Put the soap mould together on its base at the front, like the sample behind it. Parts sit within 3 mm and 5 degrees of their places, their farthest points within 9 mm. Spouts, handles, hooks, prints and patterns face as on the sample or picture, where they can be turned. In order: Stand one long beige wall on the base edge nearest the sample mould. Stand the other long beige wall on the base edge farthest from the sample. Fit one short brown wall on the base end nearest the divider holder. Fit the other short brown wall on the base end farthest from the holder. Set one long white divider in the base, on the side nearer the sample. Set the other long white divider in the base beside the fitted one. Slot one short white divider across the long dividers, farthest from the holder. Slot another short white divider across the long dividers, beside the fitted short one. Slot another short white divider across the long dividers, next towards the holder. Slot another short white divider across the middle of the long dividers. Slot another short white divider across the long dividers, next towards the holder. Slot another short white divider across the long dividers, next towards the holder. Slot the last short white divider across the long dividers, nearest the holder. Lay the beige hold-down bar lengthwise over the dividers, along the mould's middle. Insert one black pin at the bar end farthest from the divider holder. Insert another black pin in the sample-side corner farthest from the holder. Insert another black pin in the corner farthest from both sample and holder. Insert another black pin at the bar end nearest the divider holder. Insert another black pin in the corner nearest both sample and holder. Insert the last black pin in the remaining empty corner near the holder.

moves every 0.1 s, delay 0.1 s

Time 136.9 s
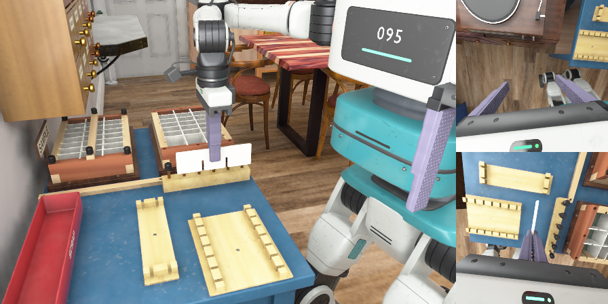C528 R492600430500600500471501596003e491532502 L563562315500600500451500587128e627519284

R485500552
R485500552
R486500552
R486501552
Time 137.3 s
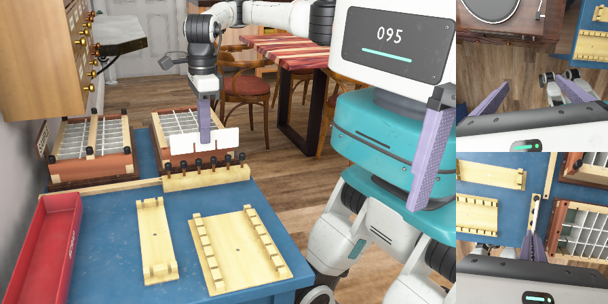C528 R485600452500600500471501596003e506532522 L563562315500600500451500587128e627519284

R485501551
R486502548
R488505542e525500513
R491509533e519502509
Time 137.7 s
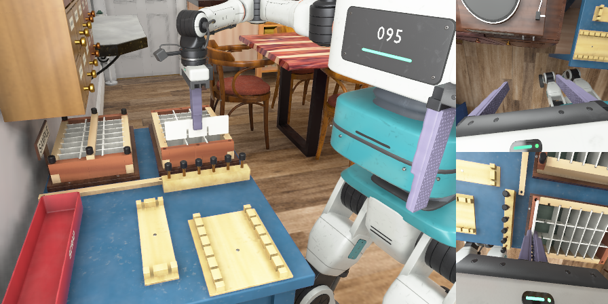C528 R479601474500600500472500596003e522530533 L563562315500600500451500587128e627519284

R494510519
R497509509
R499506503
hold
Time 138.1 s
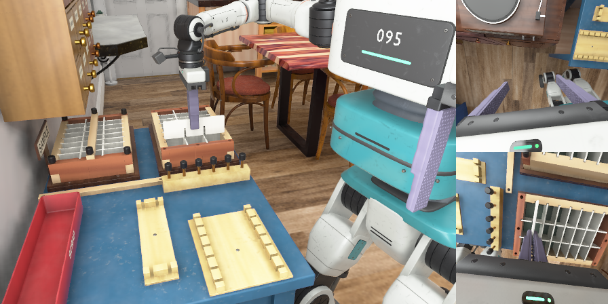C528 R476605481500600500471500596003e527531536 L563562315500600500451500587128e627520284

hold
hold
R501502499
R501505498
R500507499
